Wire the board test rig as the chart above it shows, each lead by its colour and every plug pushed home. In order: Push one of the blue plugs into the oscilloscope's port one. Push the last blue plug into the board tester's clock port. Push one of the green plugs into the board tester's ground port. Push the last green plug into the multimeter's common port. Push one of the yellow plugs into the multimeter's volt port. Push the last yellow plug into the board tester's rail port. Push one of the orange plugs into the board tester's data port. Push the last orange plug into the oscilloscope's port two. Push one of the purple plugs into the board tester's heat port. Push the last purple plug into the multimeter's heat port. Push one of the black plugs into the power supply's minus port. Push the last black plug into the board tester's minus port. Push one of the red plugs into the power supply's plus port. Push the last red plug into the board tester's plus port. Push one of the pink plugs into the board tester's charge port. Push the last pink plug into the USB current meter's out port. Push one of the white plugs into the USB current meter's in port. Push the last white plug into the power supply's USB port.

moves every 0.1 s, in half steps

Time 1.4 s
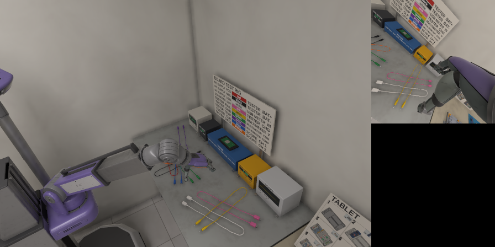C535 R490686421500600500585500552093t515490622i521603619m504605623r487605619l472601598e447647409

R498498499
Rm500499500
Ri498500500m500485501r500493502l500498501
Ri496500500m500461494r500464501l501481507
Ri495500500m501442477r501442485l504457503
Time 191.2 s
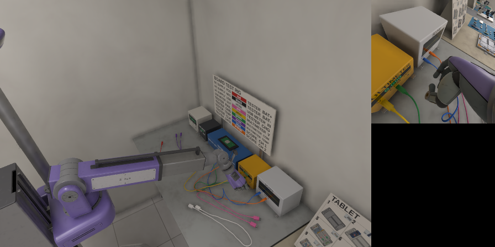C535 R541757461513593533559520422004t517531604i518564605m506536587r491531578l482532570e493699455

R398496584496470498500
R398494584497470496500
R398494584497470496500
R398494584497470496500
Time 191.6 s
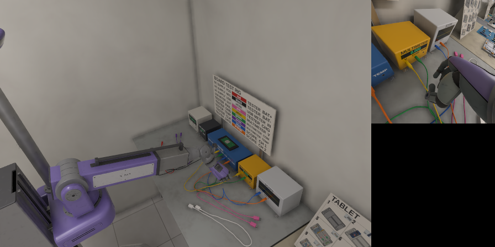C535 R521756477509594533574516434004t517531604i518564605m506536587r491531578l482532571e473699465

R398496584497470496500
R398496584497470496500
R398494584497470496500
R398494584497470496500
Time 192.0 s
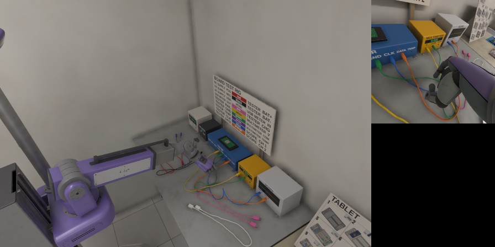C535 R501756494505595531586512450004t517531604i518564605m506536587r491531578l482532571e454698474

R398494584498470495500
R398494584500470496500
R398494584500470496500
R400496585499470497500
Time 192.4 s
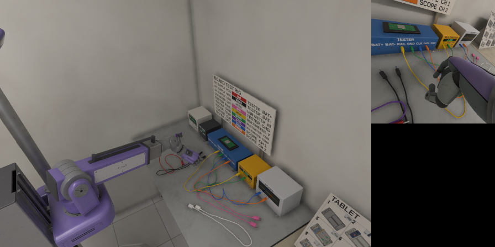C535 R481755510503595530594507467004t517531604i518564605m506536587r491531578l482532571e436698483

R400496585499470497500
R400496583500470496500
R398494584500470496500
R399494582500470496500
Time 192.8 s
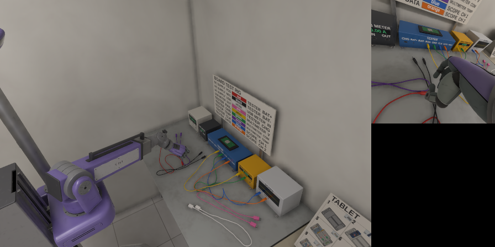C535 R461754527501596529599504486004t517531604i518564605m506536587r491531578l482532571e420698492

R407494578500472496500
R419496568502474496500
R434496555501480498500
R448496544501484498500
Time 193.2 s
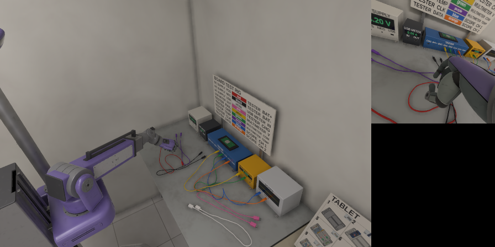C535 R445753541499596529600500503004t517531604i518564605m506536587r491531578l482532571e408698500

R470498526
R489498510502496501500
hold
hold
